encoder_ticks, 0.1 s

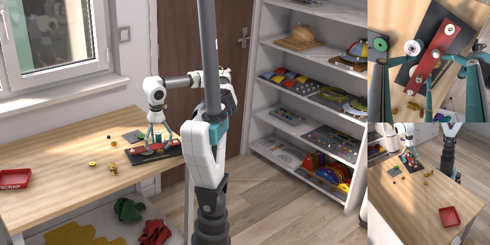R joints 72 74 -67 126 -99 93 93, 394 -281 818, 3 -2 -100, -74 67 -4, 78, tips 0 -45 199, 39 24 199, -39 24 199. Torso joints 258. Base. Camera -387 1154 1854, 36 -80 -49, -91 -41 1
2867,2892,1282,3481,926,3105,3101,78,0,-45,199,39,24,199,-39,24,199,258,0,0,2048

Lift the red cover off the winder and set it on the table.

2867,2892,1283,3481,925,3105,3100,74,0,-34,199,39,23,199,-39,23,199,258,0,0,2048
